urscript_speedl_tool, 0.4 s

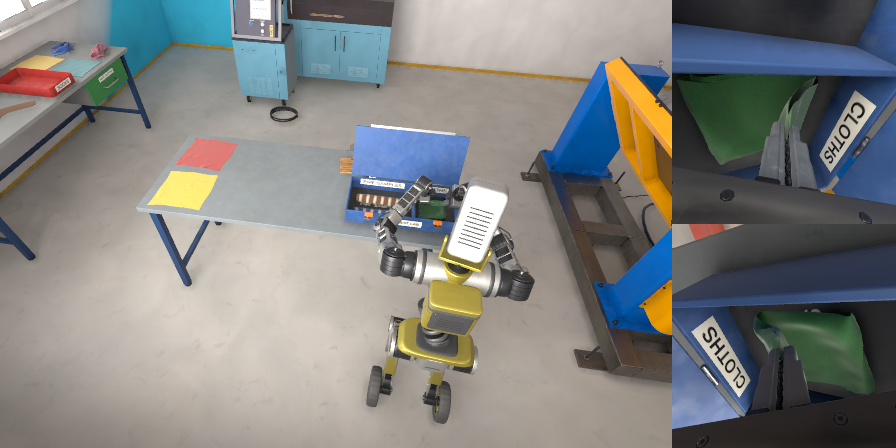R 597 1302 1374, -18 86 47, -15 45 -88, 2. L 502 1301 1390, 32 87 39, 14 -45 88, 2. Base. Camera 1386, 2 73 68, 100 -2 0

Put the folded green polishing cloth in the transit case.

speedl(in_tool([0.005, 0.082, 0.025, -0.18, 0.05, 0.05]), a=5) # right
rq_move(255) # right
speedl(in_tool([0.005, -0.080, 0.026, 0.18, 0.04, -0.05]), a=5) # left
rq_move(254) # left
set_base([0.000, 0.000, 0.000])
